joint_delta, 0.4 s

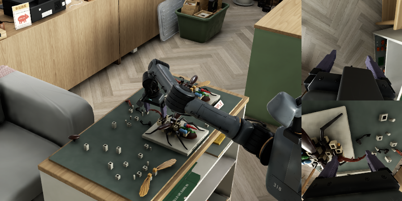R joints 121 36 84 77 68 37 -59, 140 -796 941, -25 -10 -96, 42 -91 -2, 82. L joints 22 -10 -37 90 13 -114 26, 462 -37 707, 0 0 -100, 0 -100 0, 94. Torso joints 251. Base. Camera 1135 634 2110, -47 -70 -54, -84 55 2

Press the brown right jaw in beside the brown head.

R498500501501499498499512 B500500500
